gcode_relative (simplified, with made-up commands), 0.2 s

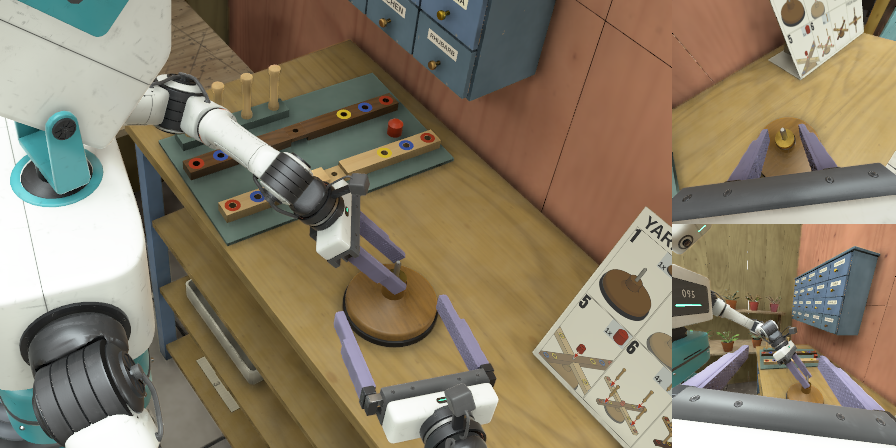R 427 -189 1094, 6 100 -7, 100 -6 -7, 128. L 548 25 899, 64 -26 -72, -39 -92 -1, 54. Base. Camera 49 -795 2002, 29 62 -73, 93 -36 7

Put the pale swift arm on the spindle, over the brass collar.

T2 G91 G1 X-19.0 Y11.3 Z18.0 A0.1 B1.2 C2.8 S45.5
